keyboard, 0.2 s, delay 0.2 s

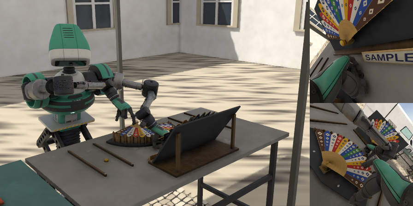R -175 651 1881, 0 100 1, 88 0 -48, 96, tips 15 -12 123, 23 104 125, 6 105 126, -10 40 66, -21 39 59. L 31 762 1723, 0 100 0, -99 0 17, 17, tips 17 -24 106, 17 -69 107, 7 -43 74, -10 -41 66, -21 -39 59. Base. Camera 757, 0 28 96, 100 1 0

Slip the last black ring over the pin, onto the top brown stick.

R> a12 r7 s26 q2 x22 thumb 0 8 0 index 0 -7 1 middle 0 -5 1 L> f1 x7 index 0 1 -1
